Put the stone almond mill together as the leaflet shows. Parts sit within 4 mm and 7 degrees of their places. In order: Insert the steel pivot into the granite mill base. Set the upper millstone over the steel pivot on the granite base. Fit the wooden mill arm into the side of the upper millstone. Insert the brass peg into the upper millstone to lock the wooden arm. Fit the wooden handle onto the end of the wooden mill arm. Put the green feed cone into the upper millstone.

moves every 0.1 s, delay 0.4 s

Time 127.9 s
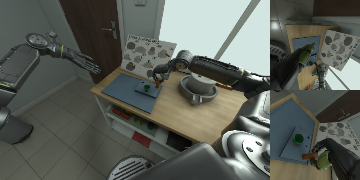C545 R539596366517597519427500569023t515528624i524566625m506567626r490540561l479539556e613555301 L448555369596495528503404473030t556396575i527356597m504346602r482355597l460376585e397555274

R504469497500501500500t501513497i499495499r500501498
R514464496500504500500r499501499l500501499
R525463495500507500500i499495498m499493497r499501499
R534466494500510500500i499494498r499501499
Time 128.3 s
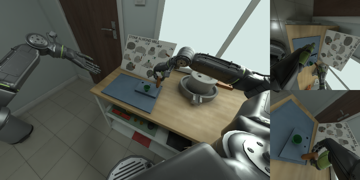C545 R539591366517597519427500569023t515528624i524565625m507567625r490541558l479541552e612555301 L448555369596495528503404474030t556396575i527356597m504346602r482355597l460376585e397555274

R539469493500511499500t501514496r500502499
R543473492500512499500
R545477492500512500500m500492498
R546480491500513500500
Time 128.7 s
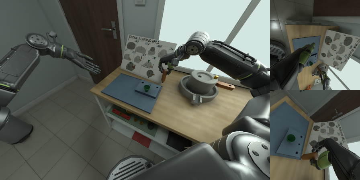C545 R547577365518597518432499574023t515528624i524565625m506567625r490542556l478542551e614552299 L448555369596495528503404473030t556396575i527356597m504346602r482355597l460376585e397555274

R547481491500513500500
R547484492500513500500
R547486492500513499500e508504484
R548487491500513499500e507505485
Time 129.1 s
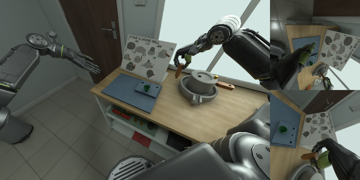C545 R567566362522597514447499585023t515528624i524565625m506567625r490543556l478542551e619551291 L448555369596495528503404473030t556396575i527356597m504346602r482355597l460376585e397555274

R549489491500513500500e506504486
R549490491500514500500e505503485
R549492491500514499500e505503488
R549494491500513499500e503504488
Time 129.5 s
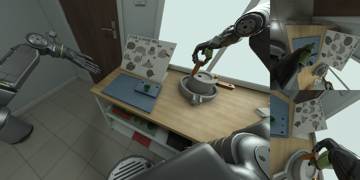C545 R587559359524597510465499593023t515528624i524565625m506567626r490543556l478542551e623551282 L448555369596495528503404474030t556396575i527356597m504346602r482355597l460376585e397555275

R549497491500513500500
R548499491500513500500
R546502492500513499500
R541505493500511499500
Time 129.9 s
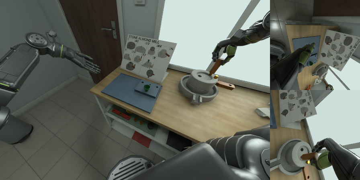C545 R609556356525597504484500599023t515528624i524565625m506567626r490543556l478542551e625553275 L448554369596495528503404473030t556396575i527356597m504346602r482355597l460376585e397555275

R536507493500510499500
R528511494500508499500
R520514496500506499500
R511513497
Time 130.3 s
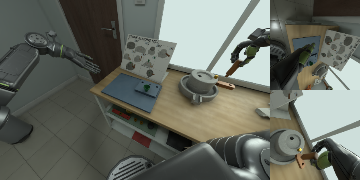C545 R630556353526597499504500600023t515528624i524565625m506567626r490543556l478542551e627554270 L448554369596495528503404473030t556396575i527356597m504346602r482355597l460376585e397555275

R505511498500502500500
R501507499
hold
hold
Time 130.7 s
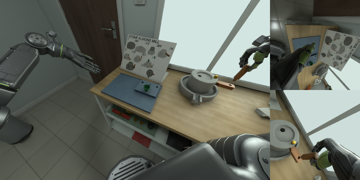C545 R642562351526596496514500599023t515528624i524565625m506567626r490543556l478542551e627555266 L448554369596495528503404473030t556396575i527356597m504346602r482355597l460376585e397555275

hold
hold
Rt500514497m500492497
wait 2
R500499499501500500500
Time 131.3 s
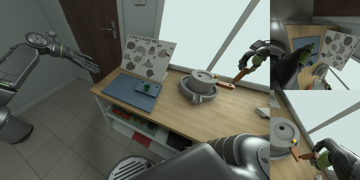C545 R643565351526597496516500599023t515528624i524565625m506567626r490543556l478542551e628555264 L448554369596495528503404473030t556396575i527356597m504346602r482355597l460376585e397555275

R500501498502500500500e500505496
R499503497503500499500
R499504498
R499504498502500499500
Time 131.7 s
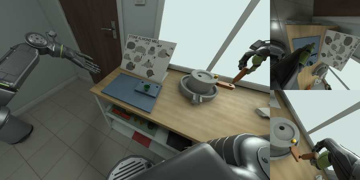C545 R643565351526597496515500599023t515528625i524565625m506567625r490543556l478542551e628555264 L448554369596495528503404473030t556396575i527356597m504346602r482355597l460376585e397555275

R499504498
R500503498501500500500
R499503499
R499504499
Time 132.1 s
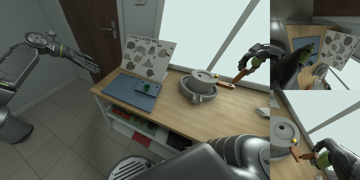C545 R643567351527596499515497599023t515528625i524565625m506567625r490543556l478542551e628556261 L448554369596495528503404473030t556396575i527356597m504346602r482355597l460376585e397555275

R499504499
R499504499
R499504499
R500498499
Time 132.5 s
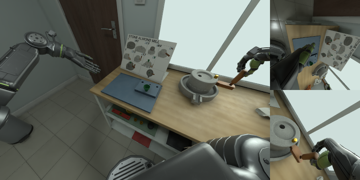C545 R643569350527596500515496599023t515528625i524565625m506567625r490543556l478542551e628557259 L448554369596495528503404473030t556396575i527356597m504346602r482355597l460376585e397555275

hold
hold
hold
hold
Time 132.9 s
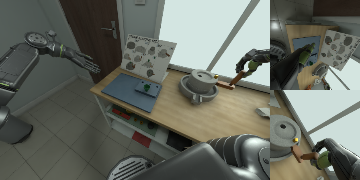C545 R642570350527596501515495599023t514528625i524565625m506566625r490543556l478542551e629557258 L448554369596495528503404473030t556396575i527356597m504346602r482355597l460376585e397555275

hold
hold
hold
hold
R500498499
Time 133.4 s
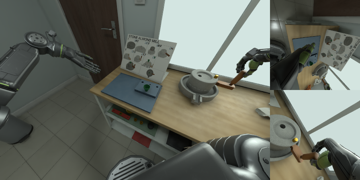C545 R643570350527596500515496599023t514528625i524565625m506567625r490543556l478542551e628557259 L448554369596495528503404473030t556396575i527356597m504346602r482355597l460376585e397555275

R500496499
R499494500500500501500
R499493500499500502500
R499494500497500503500
R500497500496500504500t502514496
R500499501497500504500
R500502500
